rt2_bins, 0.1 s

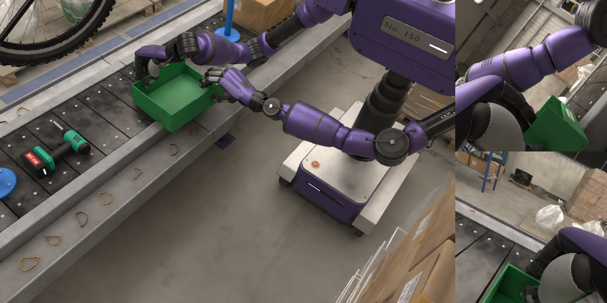R 691 -894 590, 20 -14 -97, -2 -99 14, 0, tips 26 68 217, 36 94 219, 7 93 218, -22 92 213, -48 94 191. L 517 -629 604, 16 -72 -68, 17 69 -70, 44, tips 26 -47 217, 37 -117 219, 7 -117 220, -22 -118 213, -48 -122 191. Camera 1574 161 1779, -54 -34 -77, -62 77 10

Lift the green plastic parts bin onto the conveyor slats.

0 128 125 128 128 128 128 255 128 128 128 128 128 128 128 128 128 128 128 128 128 128 128 135 136 135 128 128 128 190 128 128 128 128 128 128 128 128 128 128 128 128 128 128 128
